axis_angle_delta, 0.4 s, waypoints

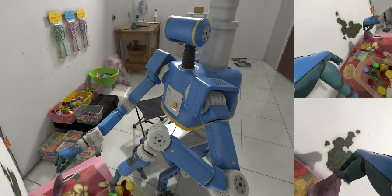R 748 47 163, 61 19 -77, 74 23 64, 0, tips 14 37 125, 17 50 125, 6 45 63. L 484 321 284, 0 0 -100, -100 0 0, 96, tips 15 12 123, 21 -106 124, 4 -106 125. Base. Camera 593 736 867, -34 -81 -48, -92 39 0

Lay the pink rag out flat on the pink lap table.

right position: -10.3 0.9 -10.0; rotation: 0.34 -0.33 -0.88 0.1; thumb: 0.3 1.6 -0.6; index: 0.3 -1.6 -0.7; middle: 0.0 0.0 0.1
left position: 0.0 0.0 0.0
base: 0.0 0.0 0.0
